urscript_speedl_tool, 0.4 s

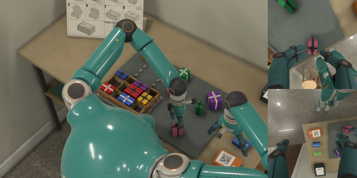R 259 1341 844, 0 100 0, -72 0 70, 126, tips 0 -75 146, 12 74 147, -12 74 147. L 92 1517 1063, 1 100 0, 23 0 -97, 42, tips 0 30 145, 12 -30 146, -12 -29 147. Base. Camera 1620, -5 77 64, 100 6 0

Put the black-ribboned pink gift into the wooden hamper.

speedl(in_tool([0.000, 0.000, 0.000, 0.00, 0.00, 0.00]), a=5) # right
rq_move(0) # right
set_thumb([0.000, 0.000, 0.000]) # right
set_index([0.000, 0.000, 0.000]) # right
set_middle([0.000, 0.000, 0.000]) # right
speedl(in_tool([0.000, 0.000, 0.040, -0.02, -0.01, 0.00]), a=5) # left
rq_move(167) # left
set_thumb([0.000, 0.015, 0.002]) # left
set_index([0.000, -0.007, 0.002]) # left
set_middle([0.000, -0.007, 0.003]) # left
set_base([0.000, 0.000, 0.000])
